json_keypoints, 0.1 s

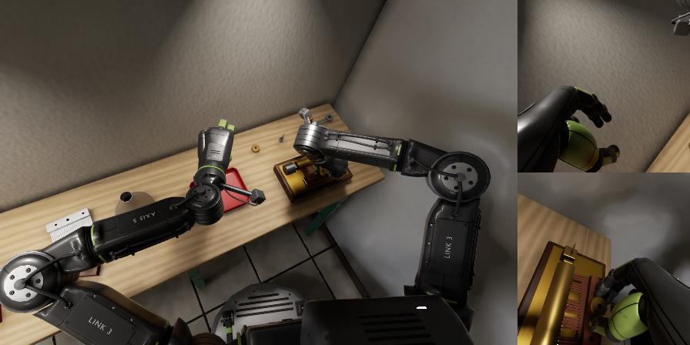R 484 -149 88, 1 0 -100, 2 -100 0, 22, tips 16 26 125, 24 65 126, 6 63 126, -10 40 66, -22 39 60. L 518 149 217, 64 -9 -76, -74 17 -65, 33, tips 15 -23 125, 23 -70 125, 6 -71 125, -10 -40 66, -22 -39 60. Base. Camera 111 175 799, 47 -15 -87, -12 -99 10
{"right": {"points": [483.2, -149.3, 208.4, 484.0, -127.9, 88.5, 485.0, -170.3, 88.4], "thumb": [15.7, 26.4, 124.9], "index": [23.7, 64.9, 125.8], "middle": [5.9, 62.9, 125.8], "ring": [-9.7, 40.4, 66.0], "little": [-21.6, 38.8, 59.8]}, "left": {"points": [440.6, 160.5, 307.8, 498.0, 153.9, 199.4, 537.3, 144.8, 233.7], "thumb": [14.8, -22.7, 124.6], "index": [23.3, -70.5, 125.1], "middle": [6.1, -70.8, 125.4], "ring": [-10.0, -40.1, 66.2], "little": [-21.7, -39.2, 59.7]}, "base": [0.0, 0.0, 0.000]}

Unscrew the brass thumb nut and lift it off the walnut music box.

{"right": {"points": [483.3, -148.9, 208.5, 482.5, -136.3, 88.5, 486.5, -161.0, 88.5], "thumb": [16.7, 49.4, 117.9], "index": [22.7, 53.9, 122.8], "middle": [5.9, 54.9, 121.8], "ring": [-9.7, 40.4, 63.0], "little": [-20.6, 39.8, 57.8]}, "left": {"points": [440.7, 160.7, 307.6, 498.2, 154.0, 199.2, 537.4, 144.9, 233.5], "thumb": [14.6, -22.2, 124.3], "index": [23.3, -70.6, 125.2], "middle": [5.9, -70.7, 125.7], "little": [-21.5, -39.2, 59.8]}}
